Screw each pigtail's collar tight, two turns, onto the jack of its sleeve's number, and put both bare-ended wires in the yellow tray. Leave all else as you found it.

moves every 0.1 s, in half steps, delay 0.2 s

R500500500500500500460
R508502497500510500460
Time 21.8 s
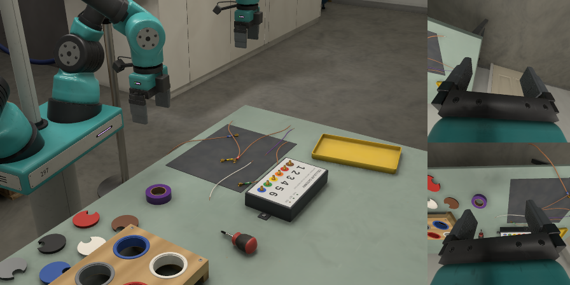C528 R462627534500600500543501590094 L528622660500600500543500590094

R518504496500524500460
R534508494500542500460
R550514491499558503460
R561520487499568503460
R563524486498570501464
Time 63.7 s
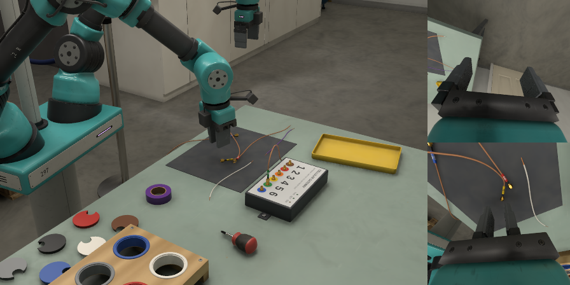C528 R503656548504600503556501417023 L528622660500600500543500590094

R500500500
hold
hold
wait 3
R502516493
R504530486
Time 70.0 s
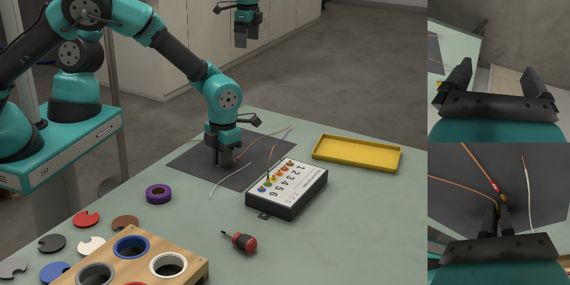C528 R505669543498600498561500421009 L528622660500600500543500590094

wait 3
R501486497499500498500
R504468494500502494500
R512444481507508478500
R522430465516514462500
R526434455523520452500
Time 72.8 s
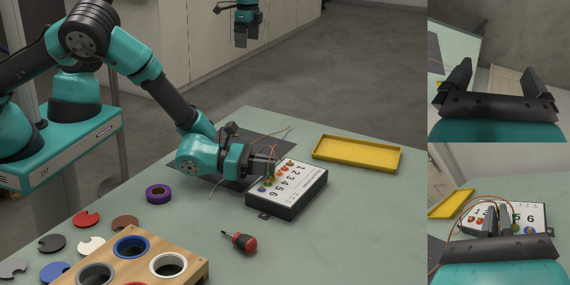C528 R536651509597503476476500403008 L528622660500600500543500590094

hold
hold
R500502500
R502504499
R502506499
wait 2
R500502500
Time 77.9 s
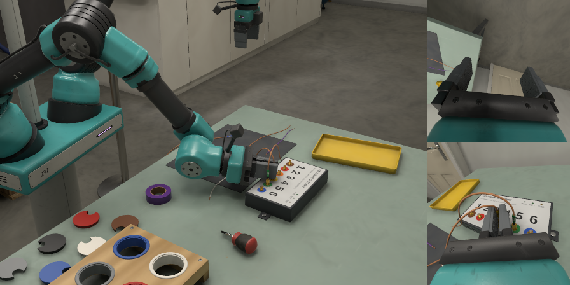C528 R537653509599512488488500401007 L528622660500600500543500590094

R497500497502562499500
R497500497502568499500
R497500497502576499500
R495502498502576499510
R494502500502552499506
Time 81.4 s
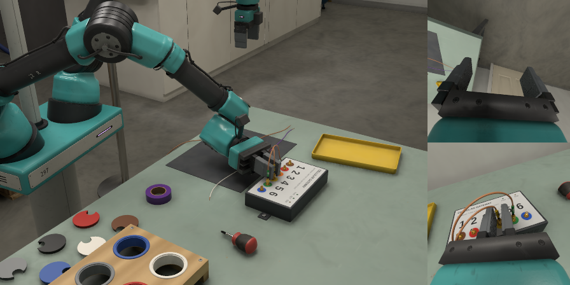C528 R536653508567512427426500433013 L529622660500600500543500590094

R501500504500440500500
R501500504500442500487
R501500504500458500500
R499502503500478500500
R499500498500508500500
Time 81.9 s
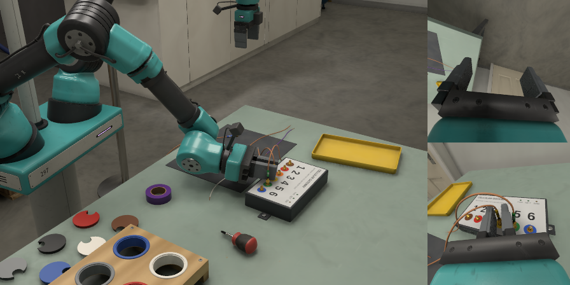C528 R537654509598512481481500402012 L529622660500600500543500590094

R499500496500538500500
R499502496500554500500
R499502496500560500500
R497502497502564499500 L500500500
R497502497502566499500
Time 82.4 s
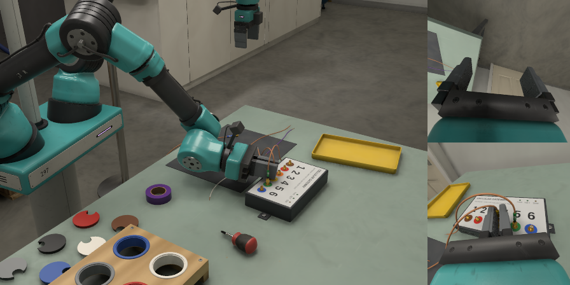C528 R537653509594512467467499406007 L528622660500600500543500590094

R494502496502574499500
R494502496502578499510
R494502500502558499506
R496502501502526499500
R503498501499482498500
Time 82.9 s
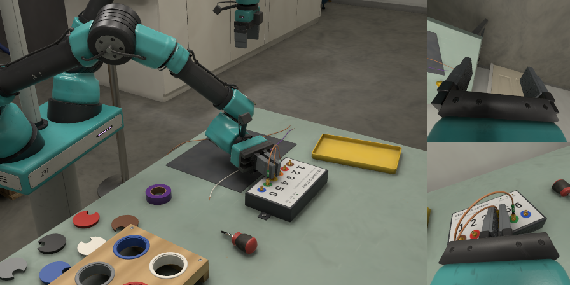C528 R536653508560512421420500440007 L529622660500600500543500590094

R506498500499440498500 L500500500
R504498501500424500500
R502500506500424500500
R502502506500430500500
R501500504500434500500
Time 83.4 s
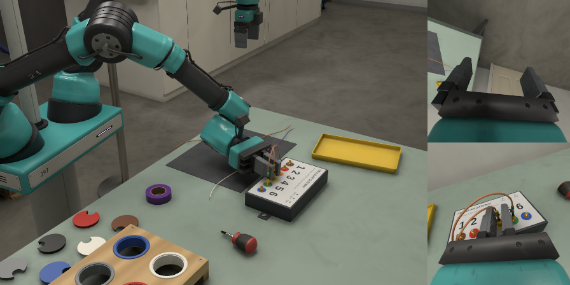C528 R536653508566512426425500433013 L529622660500600500543500590094

R501500504500438500500
R501500504500444500487
R501500504500460500500
R498500501500480500500
R497500499500508500500
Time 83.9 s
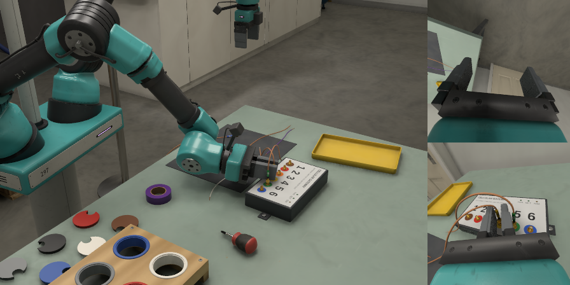C528 R537654509598512482482500402009 L529622660500600500543500590094

R499500496500536500500
R499500496500554500500
R497500497500560500500 L498500501
R497500497500564500500
R497500497502566499500
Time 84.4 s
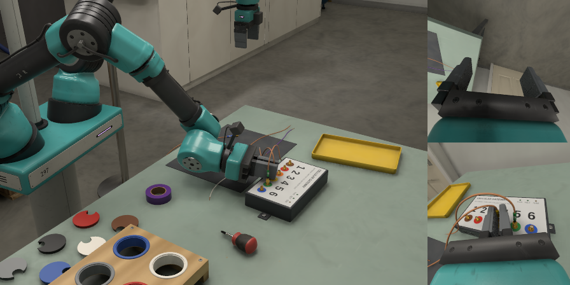C528 R537654509594512468467500405007 L529622660500600500543500590094

R494500496502574499500
R492502496502580499510
R494502500502558499506
R499502503500524500500 L502500499
R503498501499480498500
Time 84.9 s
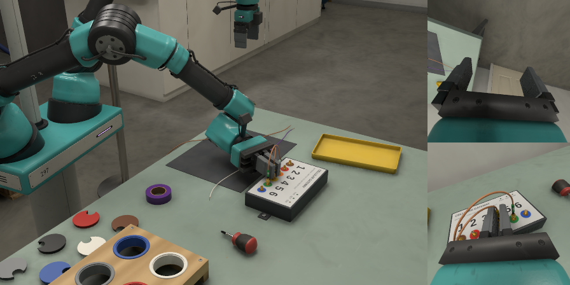C528 R536654507553512416416500446012 L528622660500600500543500590094

R504498501500442500500 L500500500
R504498501500426500500
R503500503500424500500
R502500506500430500500
R502500506500436500500
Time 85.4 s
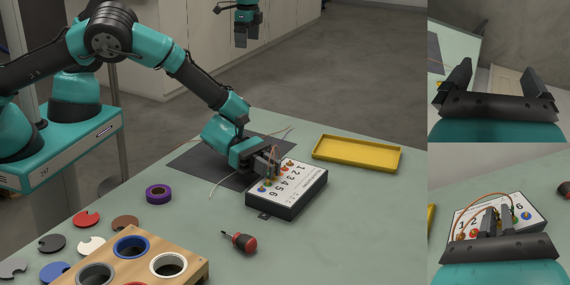C528 R536653508571512431430500428013 L528622660500600500543500590094

R502502506500438500500
R501500504500440500500 L500500500
R499500503500456500500
R499502503500478500500
hold
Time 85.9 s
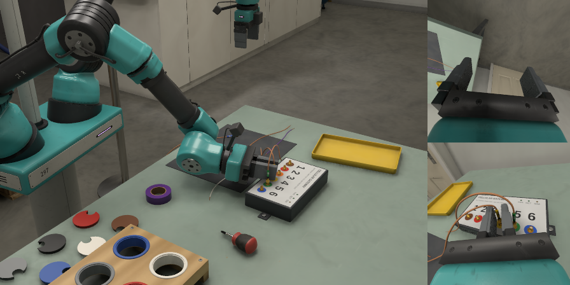C528 R537654509597512477477500403013 L528622660500600500543500590094

hold
R501500497500522500487
R501500496500546500500
R499500496500556500500
R497500497500560500500
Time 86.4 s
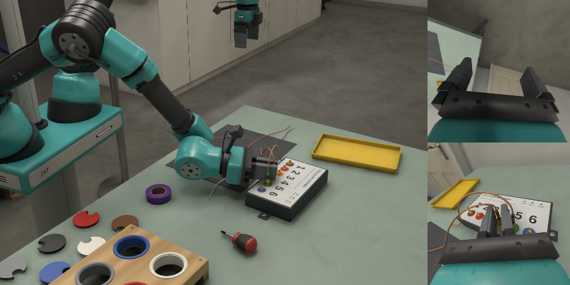C528 R537654509598512485485500401012 L528622660500600500543500590094

R496500495502566499500 L500500500
R496500495502570499500
R494500496502576499500
R495500498500576500510
R494502500500554500506
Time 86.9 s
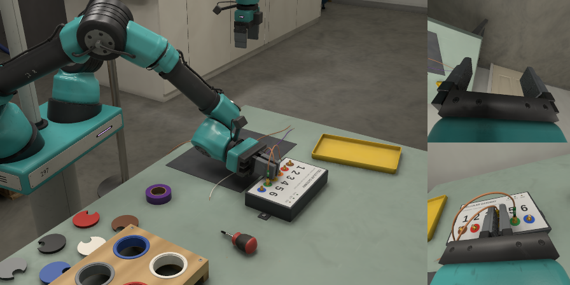C528 R537654508574512434433500426007 L528622660500600500543500590094

R499502503502516499500
R502498499500470500500
R504498501500436500500 L500500500
R505498502500424500500
R503500503500426500500
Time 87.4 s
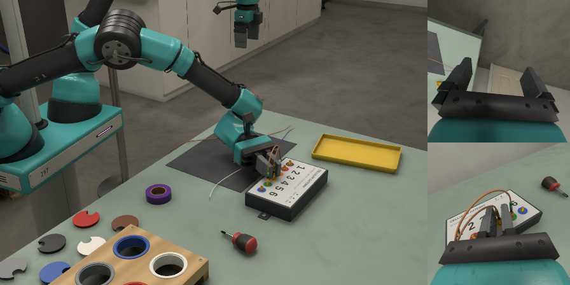C528 R536654508552512415415500448013 L528622660500600500543500590094

R501502504500430500500
R501500504500434500500
R502500506500440500500
R500500506500446500487
R499502504500462500500
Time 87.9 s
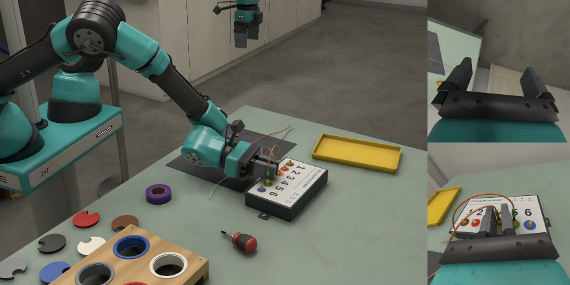C528 R537654508593512464464500407013 L528622660500600500543500590094

hold
R499502498500514500500
R499502496500542500500
R499502496500554500500
R497502497500560500500 L500500500
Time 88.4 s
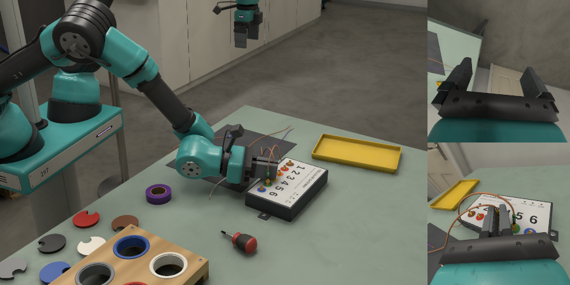C528 R537654509598512485485500401007 L528622660500600500543500590094

R496502495502564499500
R496502495502568499500
R494502496502576499500
R493502498502574499510
R494502500502552499506
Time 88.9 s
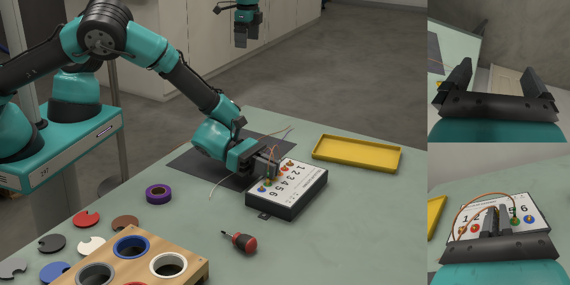C528 R537653508574511433433499426007 L528622660500600500543500590094

R498502501
R504498501500472500500
R506498500498434501500 L500500500
R503498501500424500500
R502500506500426500500
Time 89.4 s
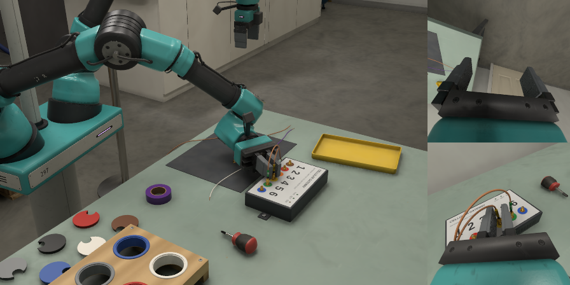C528 R536654508552512415415500448013 L528622660500600500543500590094

R502500506500430500500
R501500504500436500500 L500500500
R501500504500440500500
R502502506500444500487
R499500504500462500500
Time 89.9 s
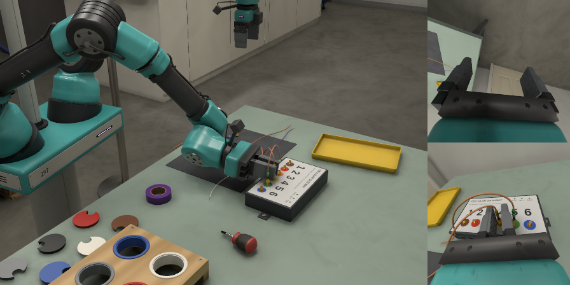C528 R537654508592512463463500407013 L528622660500600500543500590094

hold
R497500499500514500500
R499500496500540500500 L500500500
R496500495500556500500
R496500495500560500500
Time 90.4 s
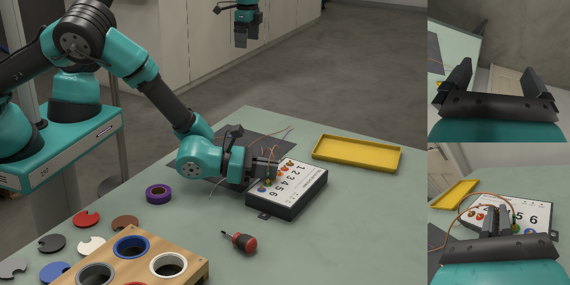C528 R537654509598512485485500401007 L528622660500600500543500590094

R496500495502564499500
R494500496502568499500
R494500496502574499500
R492502496500578500500
R494502500500554500500
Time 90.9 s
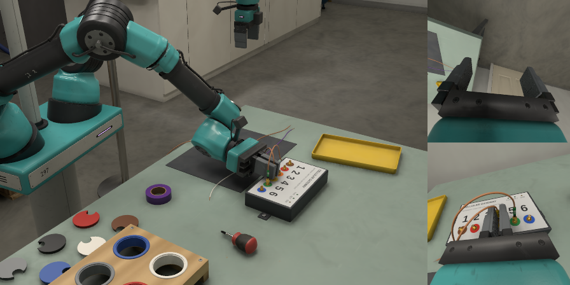C528 R537654508578512438438500421007 L529622660500600500543500590094

R494502500500522500500
hold
R496502499501502502500
L500500500
hold
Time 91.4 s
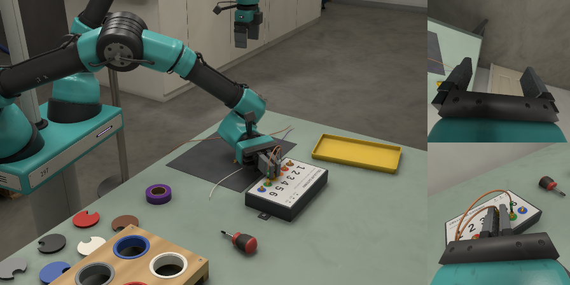C528 R536654508543511410410500457007 L529622660500600500543500590094

R496502499500498500510
R498502501500472500506
R503498501498438501500
R505498502500422500500
R503500503500424500500
